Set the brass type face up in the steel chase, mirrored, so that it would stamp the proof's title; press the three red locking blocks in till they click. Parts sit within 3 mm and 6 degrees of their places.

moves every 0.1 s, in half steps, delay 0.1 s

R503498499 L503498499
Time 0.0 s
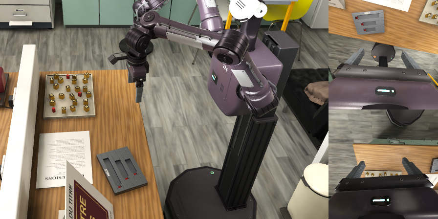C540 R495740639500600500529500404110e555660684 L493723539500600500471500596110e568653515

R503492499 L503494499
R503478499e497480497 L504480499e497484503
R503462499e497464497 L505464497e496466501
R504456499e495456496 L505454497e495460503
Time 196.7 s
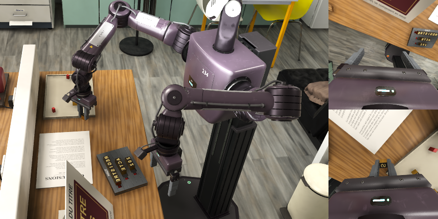C540 R444787564500600500411500546021e471690625 L520728440500600500455500589110e594654450

R576498400498458500500e488496419
R576498398498456498500e493496408
R576498398500456498500
R576498398500458500500
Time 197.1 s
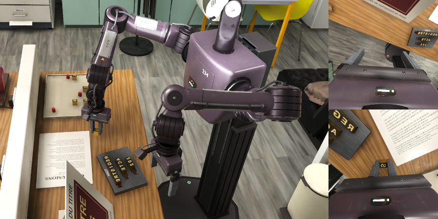C540 R461787541500600500401500514021e469689606 L520728440500600500455500589110e594654450

R574498400498458500500
R575498402498456500500
R575498402500456500500
R571500407500460500500
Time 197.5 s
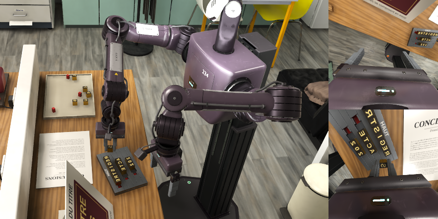C540 R477787518500600500402500481021e473689583 L520728440500600500455500589110e594654450

R565500416498464500500
R549502436498472500500
R531504461498482500500
R514506484
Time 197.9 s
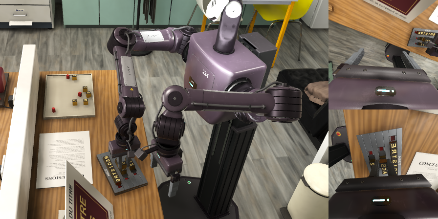C540 R490788501500600500409500457021e480690569 L520728440500600500455500589110e594654451

R506508497
R502506502500500500500
R500504502
hold
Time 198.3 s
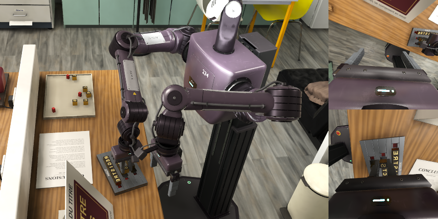C540 R491789500500600500410500456021e481691567 L520728440500600500455500589110e594654450

hold
hold
hold
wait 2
R499498506
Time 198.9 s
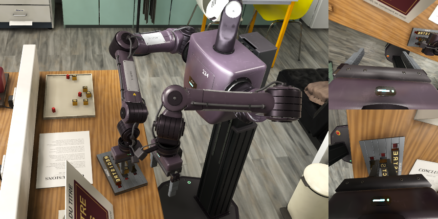C540 R491790499500600500410500456021e481691567 L520728440500600500455500589110e594654450

hold
hold
hold
R502504502
R502510502
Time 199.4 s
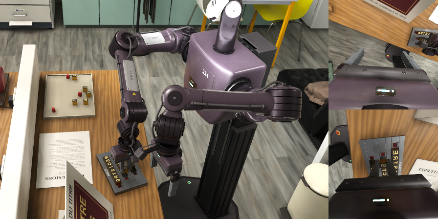C540 R490790500500600500410500456021e481692568 L520728440500600500455500589110e594654450

R501512504
R499512506
R499512506
R499512506
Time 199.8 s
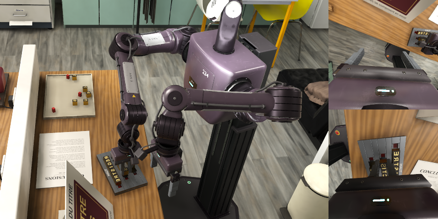C540 R490793500500600500410500456021e481693567 L520728440500600500455500589110e594654450

R501512504
R501512504
R501510504
R501510504
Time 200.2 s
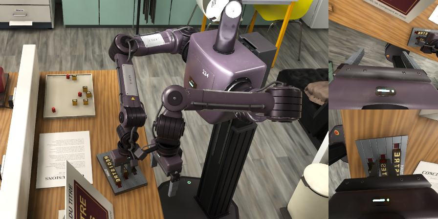C540 R490796500500600500410500456021e481695567 L520728440500600500455500589110e594654450

hold
hold
R501500504500500500512
hold
hold
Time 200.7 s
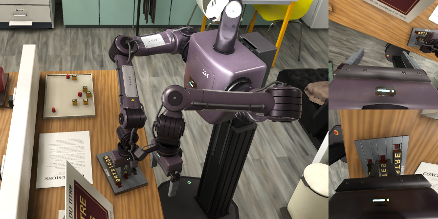C540 R490797500500600500410500456021e481695567 L520728440500600500455500589110e594654450

hold
hold
R502490502
R502482502
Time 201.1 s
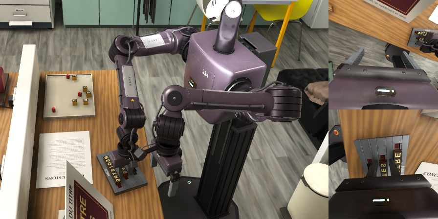C540 R490797501500600500410500456033e481696567 L520728440500600500455500589110e594654450

R501472506500502500500
R496464513500508500500
R487466532498522500500
R478472560500540500500e473486552
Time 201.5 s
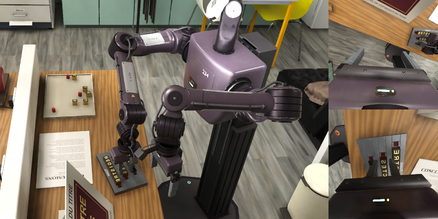C540 R489791502500600500408500460033e478692572 L520728440500600500455500589110e594654450

R464482588500562500500e463494580
R453494610500578500500e460504603
R449500621500586500500e469498610
R449498621500590500500e480490614
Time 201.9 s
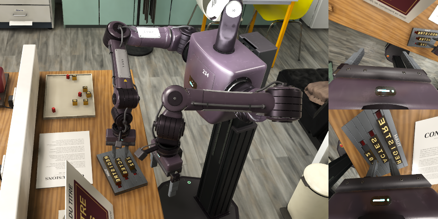C540 R480788522500600500400500510033e470690594 L520728440500600500455500589110e594654450

R451498622500590500500e489498619
R451500622500590500500
R449500623502590500500
R449500623502590500500
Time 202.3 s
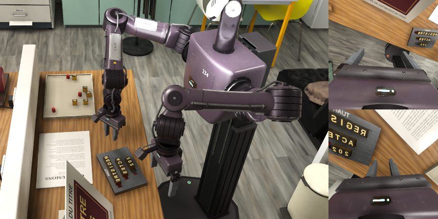C540 R469788549500600500430500571033e470692621 L520728440500600500455500589110e594654450

R449500625500590500500
R449500623500588500500e537514602
R449498623502588500500e541510589
R449498621500590500500e546514580
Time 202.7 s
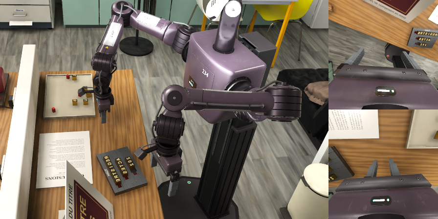C540 R459788573500600500483500598033e476694640 L520728440500600500455500589110e594654450

R449498621500590500500e549518576
R449498623502588500500e545518560
R451500618502586500500e539512545
R455502610502582500500e534510538
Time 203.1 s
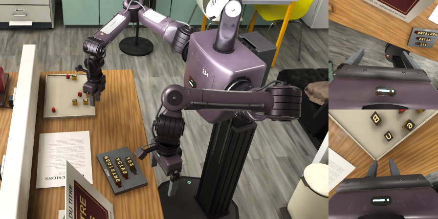C540 R446788603500600500557500582033e489699660 L520728440500600500455500589110e594654450

R464504588500566502500e523506521
R473506565500548502500e512506510
R485508537502528502500
R496508515502510500500
